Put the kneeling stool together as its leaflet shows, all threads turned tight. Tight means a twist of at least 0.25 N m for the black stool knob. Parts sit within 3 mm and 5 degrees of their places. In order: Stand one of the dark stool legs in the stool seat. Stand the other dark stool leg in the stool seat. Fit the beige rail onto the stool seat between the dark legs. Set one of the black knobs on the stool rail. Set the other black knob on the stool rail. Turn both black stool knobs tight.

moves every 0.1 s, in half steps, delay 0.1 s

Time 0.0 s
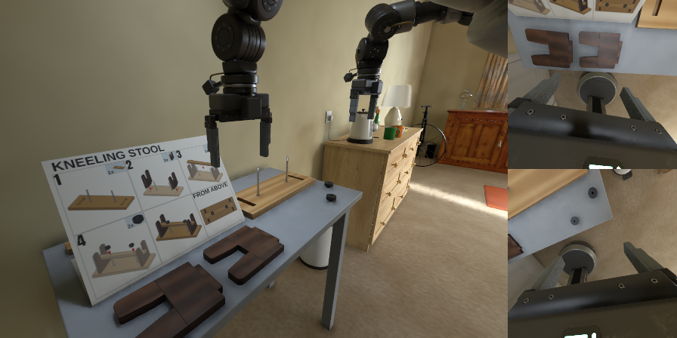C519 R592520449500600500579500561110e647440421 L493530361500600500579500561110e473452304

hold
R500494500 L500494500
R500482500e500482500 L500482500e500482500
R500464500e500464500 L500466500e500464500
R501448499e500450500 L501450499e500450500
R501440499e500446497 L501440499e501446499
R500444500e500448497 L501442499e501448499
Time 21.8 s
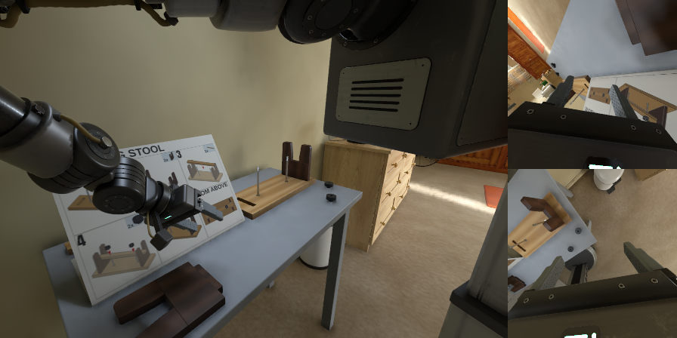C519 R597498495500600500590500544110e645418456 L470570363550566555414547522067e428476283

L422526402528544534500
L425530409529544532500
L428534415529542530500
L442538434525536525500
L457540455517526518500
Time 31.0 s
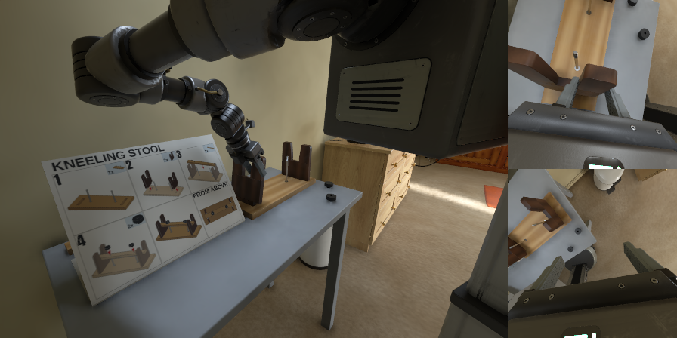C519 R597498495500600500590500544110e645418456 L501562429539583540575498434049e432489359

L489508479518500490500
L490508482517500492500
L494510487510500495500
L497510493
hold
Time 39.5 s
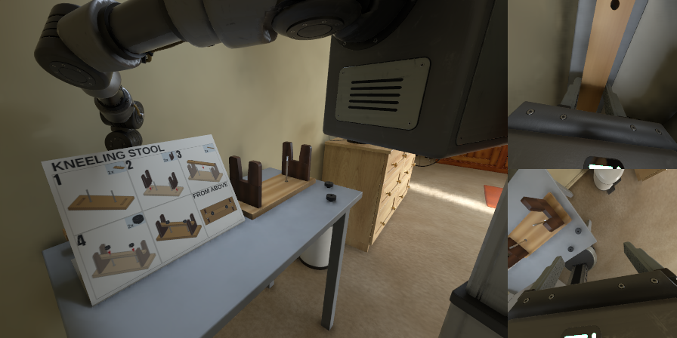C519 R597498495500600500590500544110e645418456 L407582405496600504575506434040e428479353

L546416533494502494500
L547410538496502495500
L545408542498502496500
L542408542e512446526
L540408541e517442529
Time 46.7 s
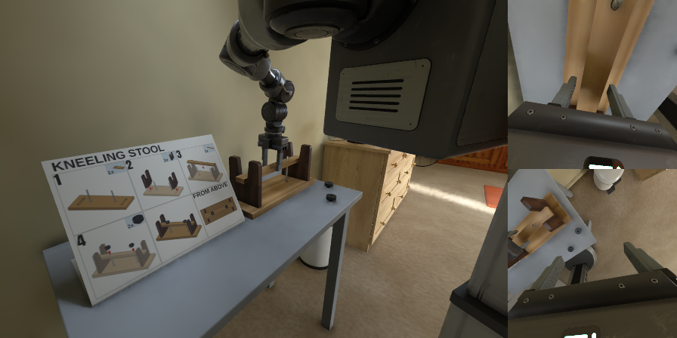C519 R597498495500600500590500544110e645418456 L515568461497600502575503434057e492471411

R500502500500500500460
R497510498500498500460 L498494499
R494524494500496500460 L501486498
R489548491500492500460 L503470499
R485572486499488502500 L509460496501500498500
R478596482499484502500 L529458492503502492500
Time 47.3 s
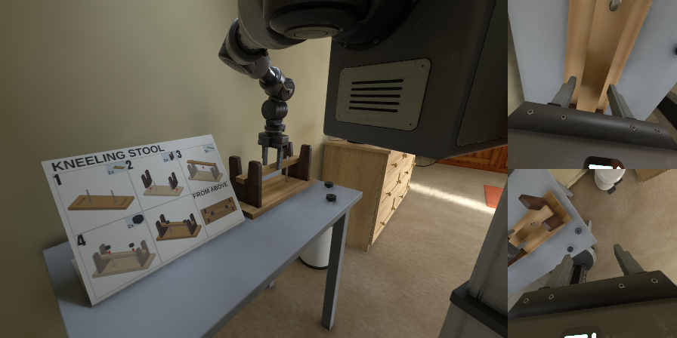C519 R596503494500600500589500546070e645421457 L516566461497600502575503434057e492470411

R474612477499482502500 L553472483506504487500
R472620473500482500500 L584496474510506480500
R473622472500482500500 L605518466516506474500
R473620472502482501500e481582531 L620538461520504472500e476548492
R475620473501482503500e484594530 L620546462521502473500e487558494
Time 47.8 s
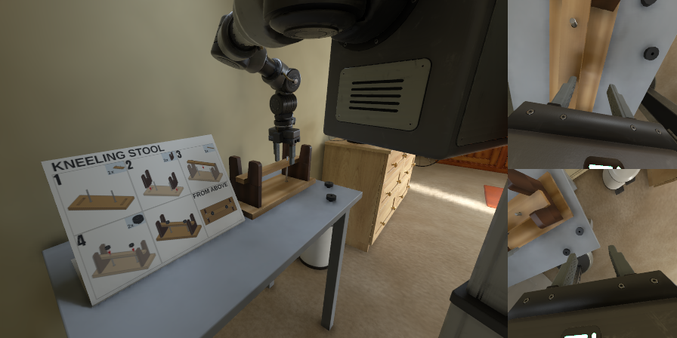C519 R590529489500600499581501559058e642436465 L531561456509599508573499431057e486469409

R475620473501484503500e478594524 L623554461520500475500e505570496
R476620474500486500500 L619558463521498478500e518578497
R474620474500486500500 L612560468519496484500
R474620474500486500500 L601558470519496488500
R475614475502488501500 L579556478514496492500
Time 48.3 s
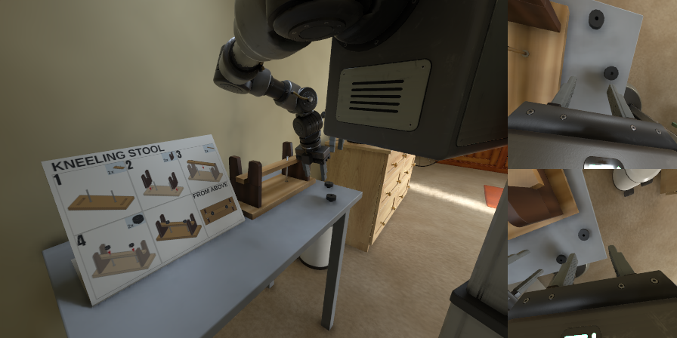C519 R584559482500600499573501569058e635457470 L559574448527593525573497431057e488485408

R481604481503490499500 L556550485509496496500
R487586487e478574498 L529540495
R491568492500496500500 L509528496
R496544495 L500516500
R499528497 L501508498
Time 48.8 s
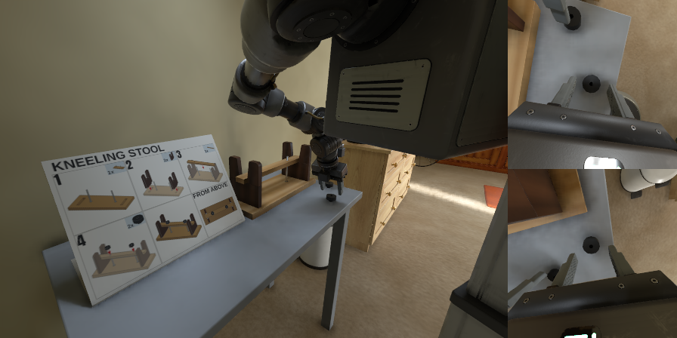C519 R580583478500600500567500574058e627476471 L571585445529590532574500433057e496497407

R498512499 L500502500
hold
R500500500
hold
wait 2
R500508500 L500506500
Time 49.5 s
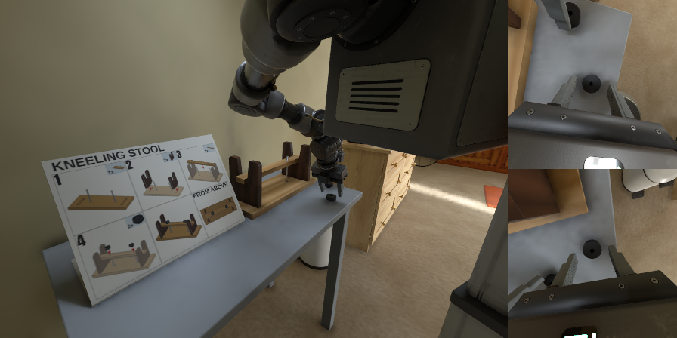C519 R579586478500600500567500574058e627479470 L572586444529590532574500433057e496498407

R500516500 L500514500
R498528499501500498500 L501526503
R500532500 L502530504e509516496
R501530498 L503528502e511514497
R500520500 L503518502e508508498
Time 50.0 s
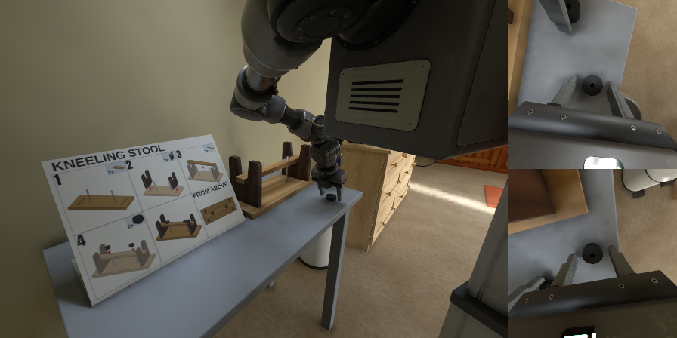C519 R580592478501600500567500574058e625482470 L572591445529590532574500433057e497500406

R498510499502500501500 L502510501
hold
R500500500
R500500500500500500460 L500500500501502498460
R500500500500500500460 L500500500501502498460
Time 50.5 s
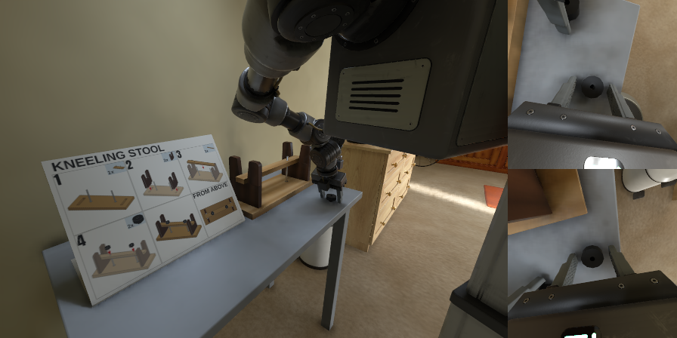C519 R579594477500600501567499574058e625484469 L572593445529590532574500433057e499502406

R500500500500500500460 L500500500500500500460
R500500500500500500460 L500500500500500500460
R500498500500500500460 L500498500500500500460
hold
hold
R500494500 L500494500
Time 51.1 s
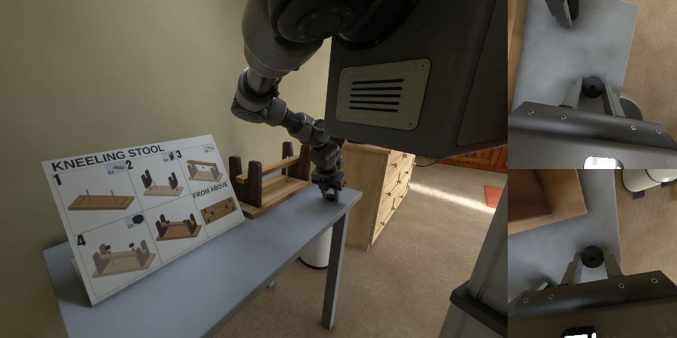C519 R579594478500600501567499574036e625484469 L572593445530590532574500433037e498502406

R500484500 L500484500
R500470500 L500470500
R499462497 L500462500
R499466497 L500466500
R501476498 L500476500
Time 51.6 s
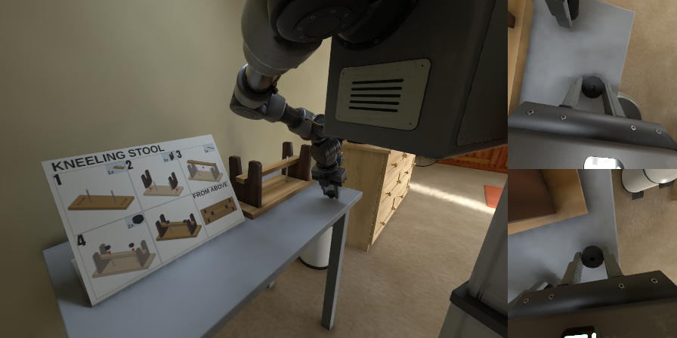C519 R579589478500600501567499574036e626481470 L572588445530590532574500433037e497499407

R500488500 L500488500
L500494500
hold
hold
hold
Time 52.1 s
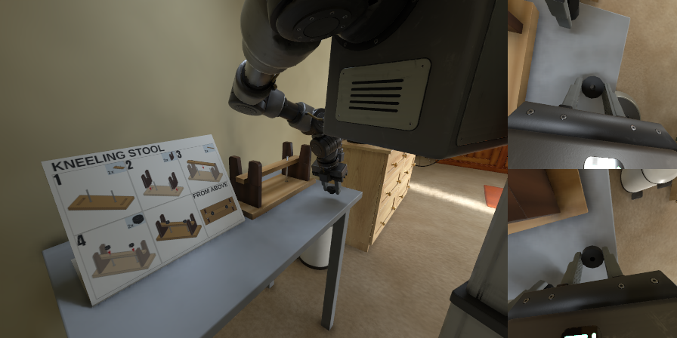C519 R579586478500600500567499574036e627479470 L572585445530590532574500433037e496497407

R503492495500492500500 L490494501500496500500
R505482491502482501500 L474488500499492502500
R512462484504462500500e516460505 L448474501496484502500e465472500
R517446476506444499500e523448505 L423460499496476502500e446460497
R523428467508424498500e536448503 L400446502496468502500
R521420462509410496500 L387440501496462502500
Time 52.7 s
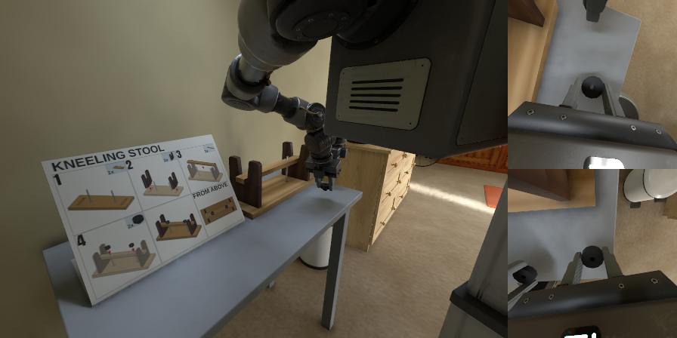C519 R581580475500600503548497587036e630472471 L563581446526591534580499440037e490493407

R520418463510402495500 L381436502496456502500
R519420462510400492500 L379436502498454503500
R515424465510398492500 L377438501499452502500e430444476
R509428466509396489500 L377442501501452503500
R506436468510396487500e492440490 L374450502502450501500
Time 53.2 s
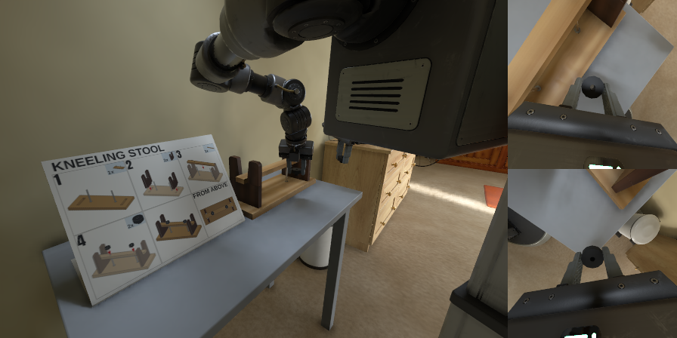C519 R586560466498599511469489595036e637458470 L535566446511592539596500472037e471481402

R500440469511394486500e487440490 L374458502504452500500
R494446472509394485500e483448489 L386472502506458499500
R490450475509394482500e480454490 L408486500506468499500
R485456479509392482500e476460490 L438494502503478499500
R481464481507394481500e469468490 L467500501502488501500
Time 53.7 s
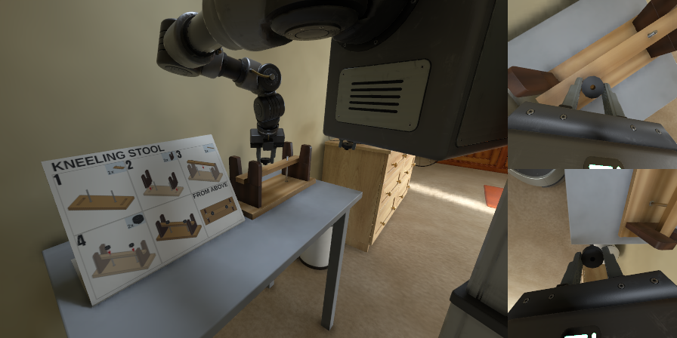C519 R586546459497598517406491534036e634444468 L507557446497590543600499509037e456473393

R476472485507394481500e466474491 L487500502
R471478489508396479500e466476493 L494502501500498500500
R465484495506396478500e462484493
R459490498506398478500e461490495
R454496502504400479500e463496496
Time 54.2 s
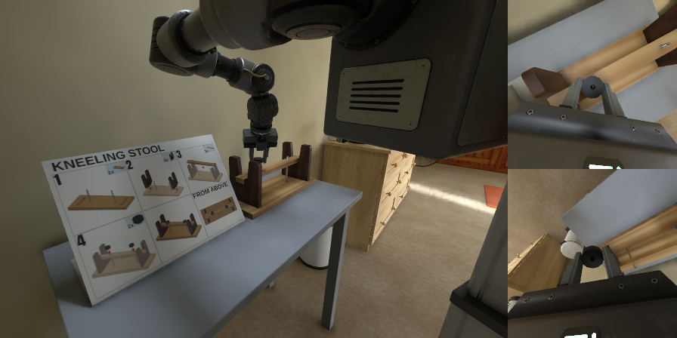C519 R580539455496598521415508448036e626438466 L502557446494590543599499515037e454473391

R452502506503400480500e463502496
R449508511501400479500e460506496
R446512516501402479500e457510497
R441520523500404481500e457514497
R438524525499406483500
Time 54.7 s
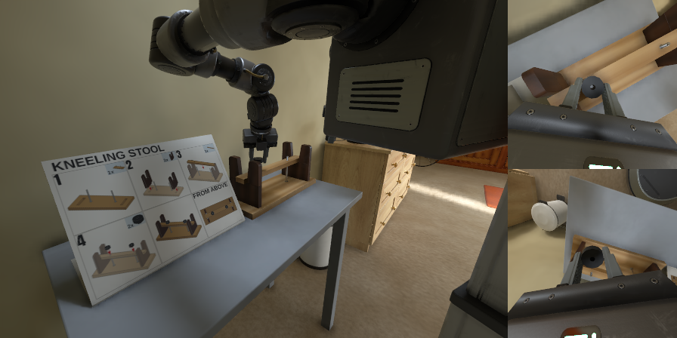C519 R568540457497598520484519403036e616438465 L502557446494590543599499515037e454473391

R435528533496408483500
R433530536495410485500
R433532543492412486500
R432536545491414488500
R432536549490420489500
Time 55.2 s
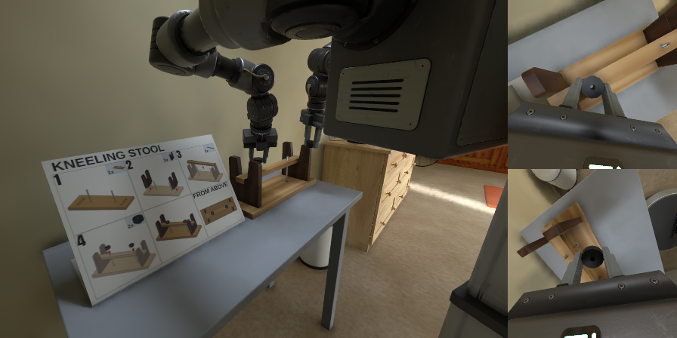C519 R552547465497599513558512420036e604444463 L502557446494590543599499515037e454473391

R435534552491426492500e438544485
R443530550491436495500
R454526544490448496500
R466520536492462497500
R477514526494472499500
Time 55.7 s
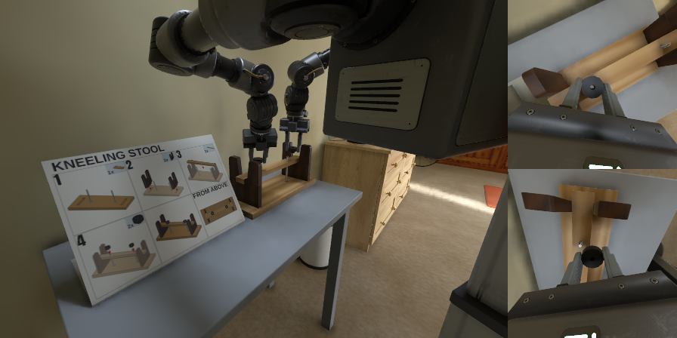C519 R537555477499600503594502465036e589453459 L502557447494590543599499515037e454473391

R486508515498484499500
R493504507500490500500
R498500503500496500500
hold
hold
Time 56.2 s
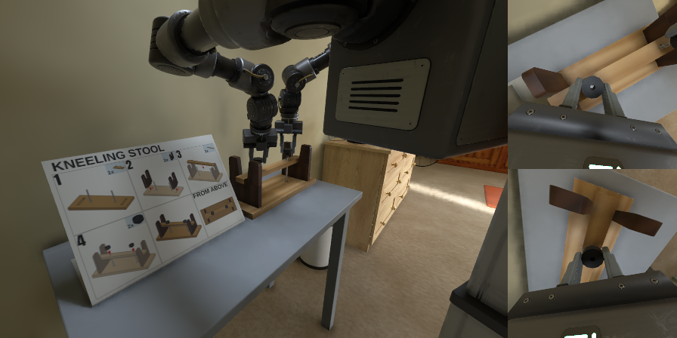C519 R534557481500600501598500479036e584456457 L502557446494590543599499514037e454473391

hold
R500500500 L501500498
R500504500 L501502498
R500510500498498499500 L502506497501500503500
R500512500 L502510497
R500512500 L501512498
R500512500 L500512500
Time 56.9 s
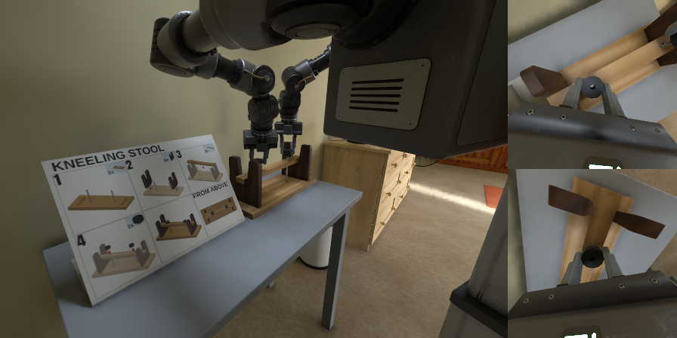C519 R534559481500600500598499479036e583458457 L502558446493590543599500514037e455474392

R501512498 L500512500
R500514500 L501512498
R500514500 L501514498
R500512500 L501512498
L500508500
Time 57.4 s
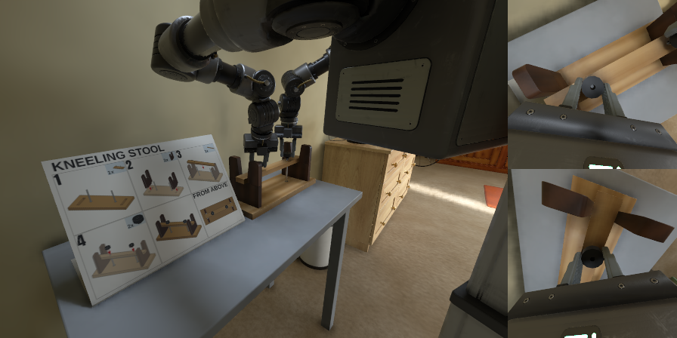C519 R534562481501600500598499480036e582460456 L502561446493590544599500515037e455476391

R500502500
hold
hold
L501500498500500500513
hold
hold
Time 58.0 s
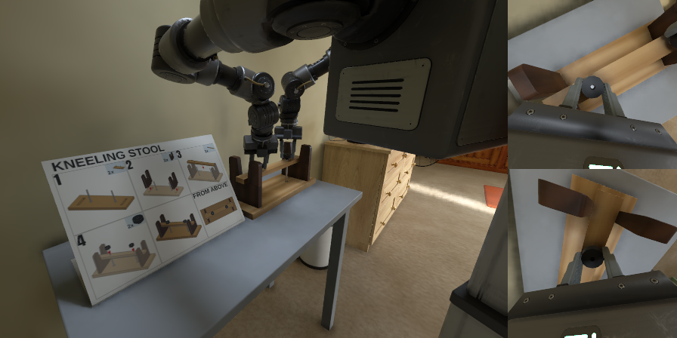C519 R534563481501600500598499480036e582461456 L502562446493590544599500515037e455477391

hold
L499498502
L499492502
L499484502500498500504
L502476501497498498500
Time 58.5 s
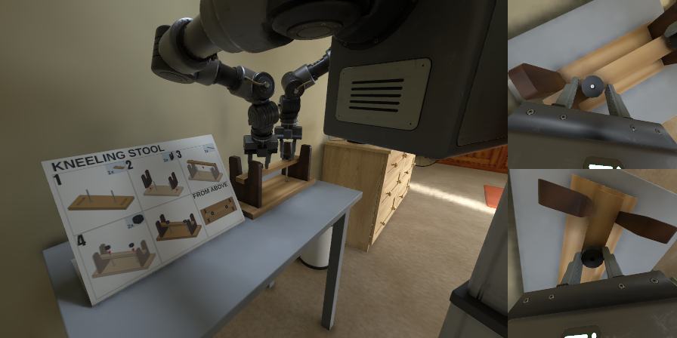C519 R534563481500600500598499480036e582461456 L502562446493590544599500515050e455477391

L502472501490494496500
L500472504483490494500
L497478505472484492500
L496488502461478487500
L498496499456476487500e539476531
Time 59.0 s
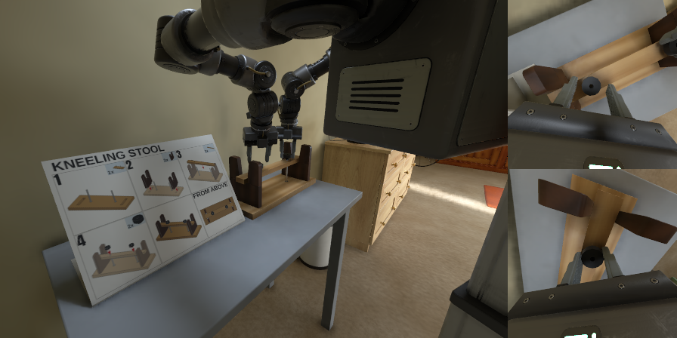C519 R534563481500600500598499480036e582461456 L502556447494594533598499521054e457471394

L500500496458476488500e545472530
Re502500501 L503498495468482492500e541472528
L503500495477488495500
L502500497488494497500e517486511
L500502496494496499500
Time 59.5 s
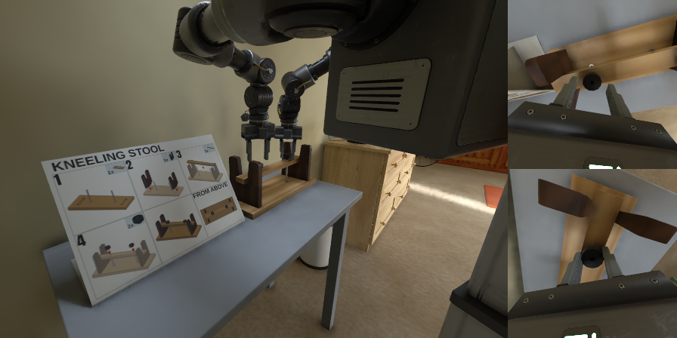C519 R534563481500600500598500480036e582461456 L502555446500600503593499538054e466466400

Le503482502
hold
hold
hold
hold
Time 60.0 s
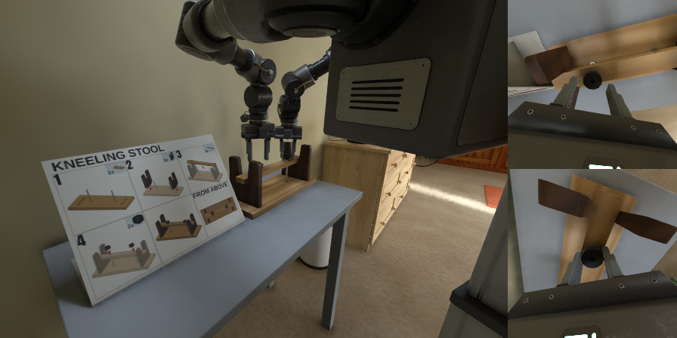C519 R534563481500600500598500480036e582461457 L502555445500600500592500539054e468463401

hold
hold
hold
L499500502
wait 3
L502508501
L501518503
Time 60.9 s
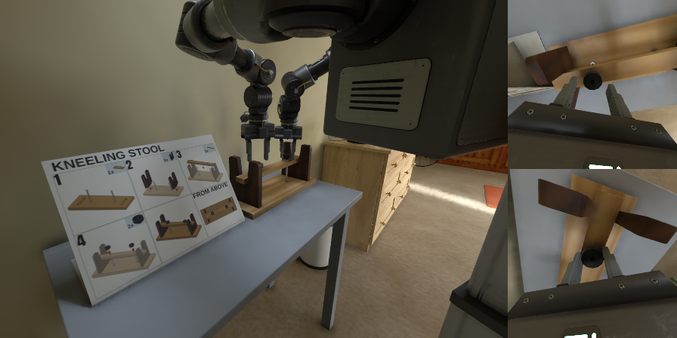C519 R534563481500600500598500480036e582461457 L502555445500600500592500539054e468464401

L501530503
L502534501
L502530501
L502520501
L500510500
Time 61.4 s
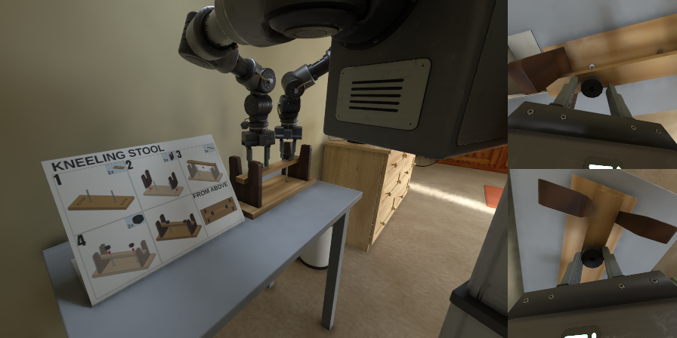C519 R534563481500600500598500480036e582461457 L502562446500600500592500539054e469468401

hold
hold
L500500500498500499460
L500500500498500499460
L502500501500502500460
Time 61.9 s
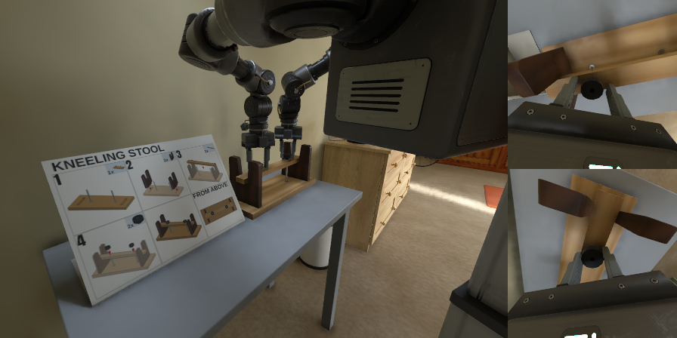C519 R534563481500600500598500480036e582461457 L502563446500600500592500539053e469469401

L502500501500502500460
L502500501500500500490
L502500501500500500490
L502500501500500500490
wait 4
R500500500500550500500 L502500501500548500500
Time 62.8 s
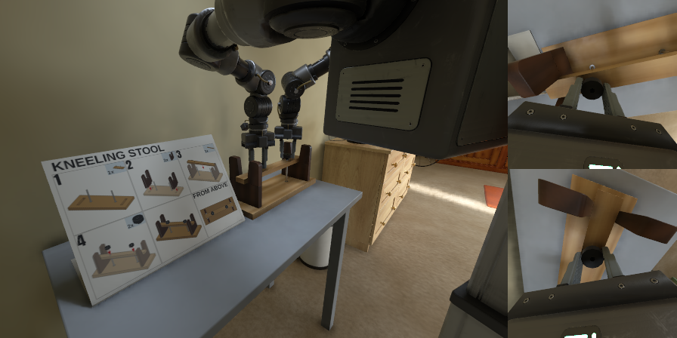C519 R534563481500600500598500480036e582461457 L502563446500600500592500539036e469469401

R500500500500600500500 L502500501500598500500e509476505
R500502500500628500500 L502500501500628500500
R500502500500632500500 L502500501500632500500e515466507
R500502500500632500500 L501500503501634498500
R499502502500630500500 L499500502501632498500e517462506
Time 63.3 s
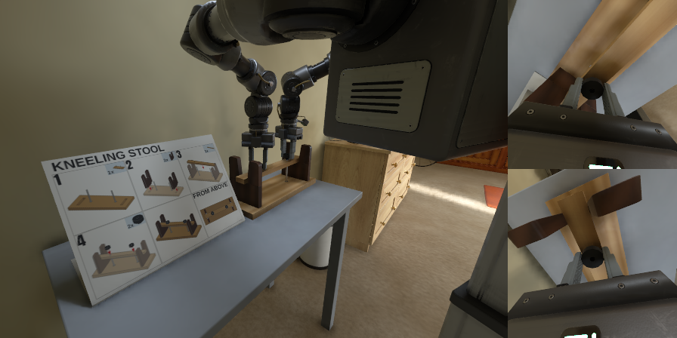C519 R534563481500600500558499418036e584466458 L502563446500600499594500467036e471464402

R499502502500632500500 L499500502500632500500
R499502502501634498500 L499500502500632500500e510480504
R499500502501632498500e502514501 L499500502500632500500e502494504
R499500502501632498500e503502499 L499500502501632498500e499494502
R499500502503630499500e502496501 L498500503501630498500e497500501
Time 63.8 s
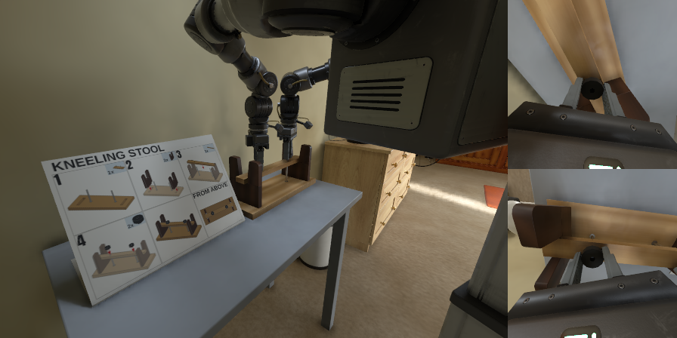C519 R534563481500600499453500412036e586473459 L502563445500600499512499401036e474458403

R501500503503630499500e498494499 L498500503500630500500e497506498
R501500503501632498500e499500497 L498500503502632501500
R501500503501632498500e498502499 L500500504503632499500e500496500
R501500503501634498500e497502498 L500500504503634499500e500498500
R501500503501632498500e499498497 L500500504501632498500e494502499
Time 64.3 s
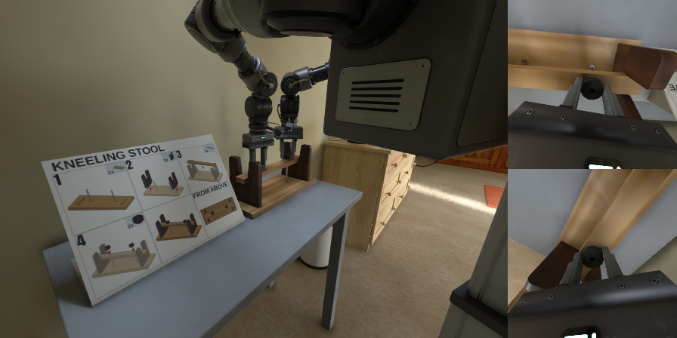C519 R534563481500600500400500502036e586473459 L502563445500600499417500445036e474458404

R500502500501632498500e497496498 L500500504501632498500e496502500
R500500500501632498500e495498497 L501500503501632498500e498502499
R500502500500632500500e497500498 L501500503501630498500e498500496
R500502500500630500500e498502499 L501500503501630498500e498502499
R502502501500630500500e497500498 L501500503501630498500e499500497
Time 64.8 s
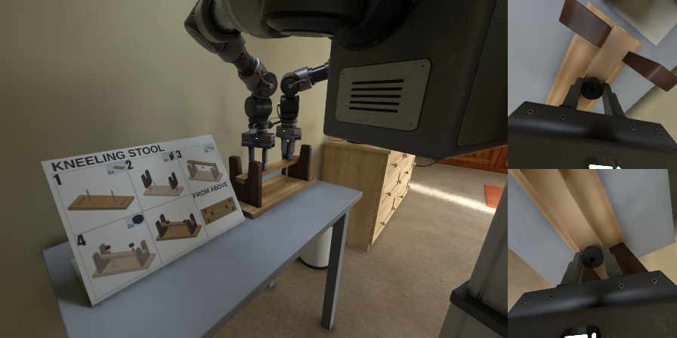C519 R533563481500600500458500591036e586472459 L502563445500600500414500550036e474458404

R502502501500632500500e498500499 L502500504501632498500e504498500
R502502501500632500500e500504500 L502500504500634500500e498504499
R502502501500632500500e500504500 L503500502500634500500
R502500501500632500500e503502499 L503500502500630500500
R500502500500624500510 L502500501500622500510
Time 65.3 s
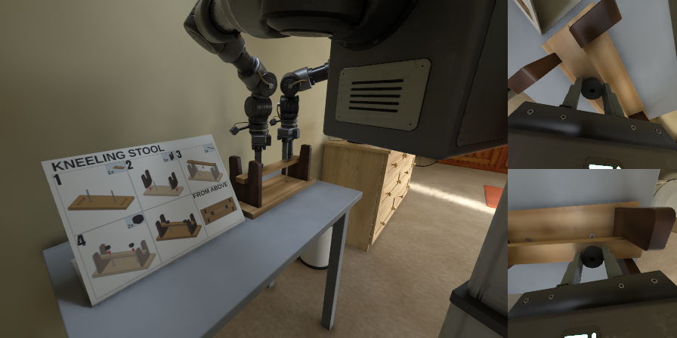C519 R533563481500600500562500578036e586473459 L502563446500600500507500600036e474458404

R500502500500582500500 L502500501498582499500
R500500500500538500500 L500500500498538499500
R500500500 L500500500
R498498499500492500500 L498500499500492500500
R499500497500450500500e494482501 L498498499502450501500
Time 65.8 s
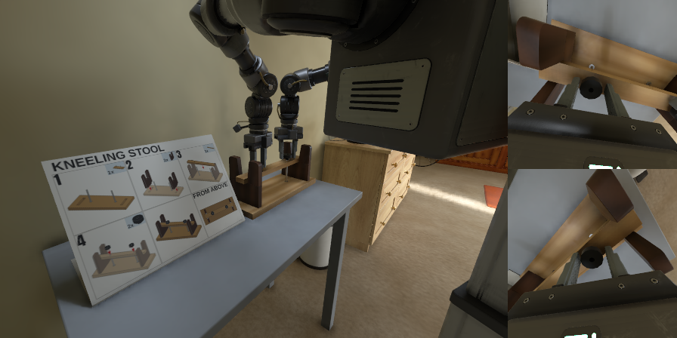C519 R534563482500600500595500530046e586474459 L502563446500600499561500579046e477454404

R501500498500404500500 L500500500502404501500
R502500501500374500500 L501500498500374500500
R500498500500368500500 L500500500500370500500
R500500500500368500500 L500500500500368500500
R500498500500368500500e491466495 L500500500500368500500
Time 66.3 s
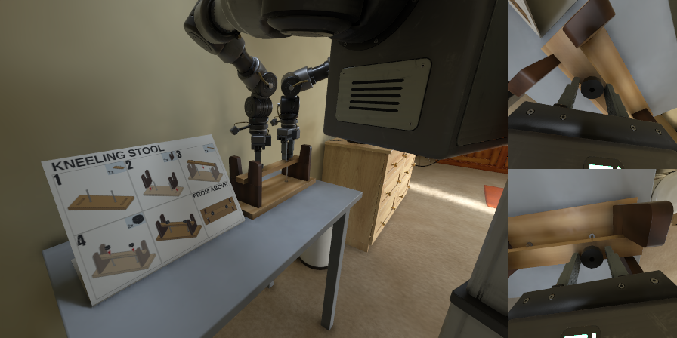C519 R534563481500600500549500587046e585469458 L502563446500600500491500600046e473459403

R501500498498370499500e490478496 L501500498500368500500
R500498500498370499500e492488497 L500500500500370500500
R501502498500370500500e502498501 L500500500500370500500
R499498502499368502500e500494500 L500500500500368500500
R500500500500368500500e500500500 L500500500500368500500e496514500
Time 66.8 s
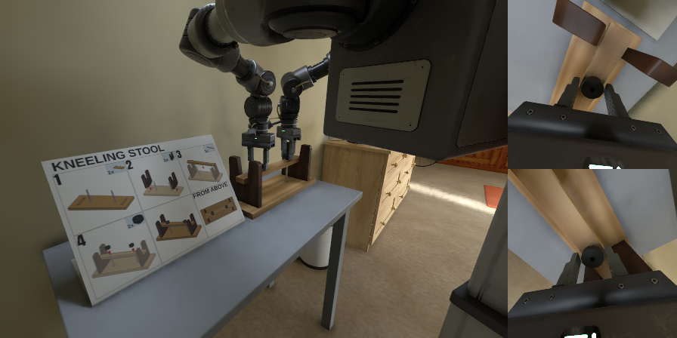C519 R534563481501600500444501583046e584465458 L502563446500600500407500536046e469467402

R500498500500370500500e500504500 L500500500500370500500e497506501
R501500498500370500500e502504501 L500498500500370500500e501496503
R500500500500368500500e502500501 L501500498498368499500e502502501
R500500500500366500500e500498500 L503500499498368499500e502496504
R500500500500368500500e500496500 L500500500500368500500e501498503
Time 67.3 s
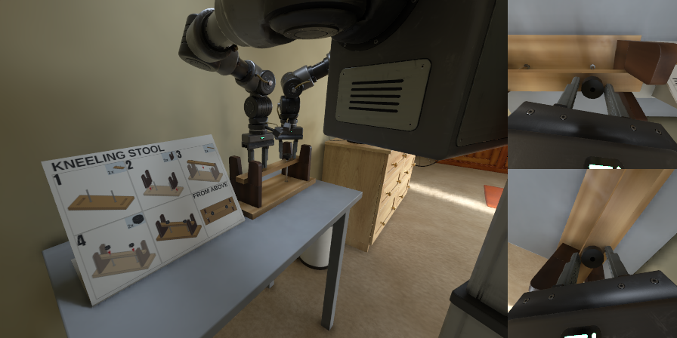C519 R534563481501600500401501487046e584465458 L502563446500600500426500433046e469469401

R500500500498370499500e497500501 L500500500499368502500e503504502
R500498500498370499500e497502501 L500500500499370502500e502500504
R500498500499368502500e503500502 L500500500500368500500e497502501
R500500500499368502500e503498502 L500498500500370500500e499498502
R502500501500370500500e502498501 L501498498500368500500e501500503
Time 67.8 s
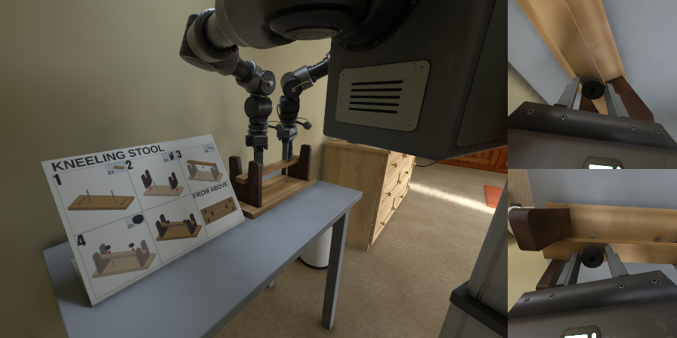C519 R534563481501600500467500405046e584465458 L502563446500600500527500404046e469469402

R501500498500368500500e500500500 L501500498500368500500e499500502
R500500500500368500500e500498500 L500500500500368500500e501500498
R500500500500368500500e498498499 L500500500500368500500e497504501
R500500500500368500500 L500500500500368500500
R500500500498376499460 L500500500500376500460
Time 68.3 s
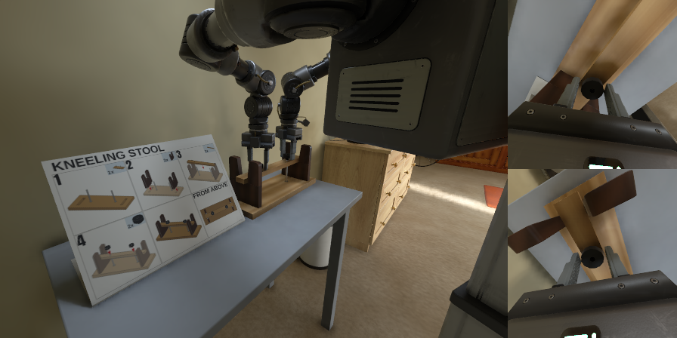C519 R534563481500600500569500428046e584464458 L502563446500600500598500481046e469469401

R500498500498416499460 L498500499500416500460
R498498499500464500460 L498500499500464500460
R501498498500492500490 L501500498500492500463
R501498498500500500490
R501498498500502500490
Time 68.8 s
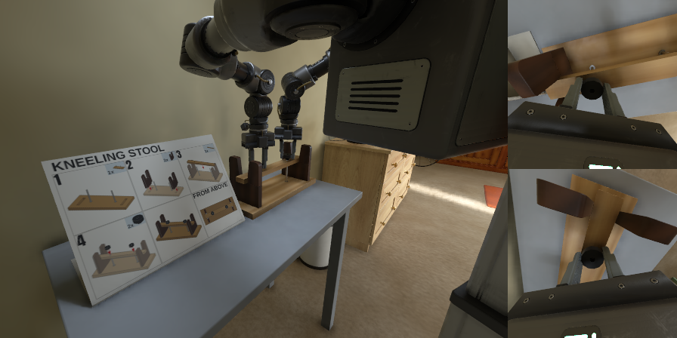C519 R534563481501600500598499480037e582461456 L502563446500600500592500539037e468473401

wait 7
R501496498
hold
hold
R499496497500548500500 L501500498500550500500e503482502
R499496497500598500500 L501500498500600500500
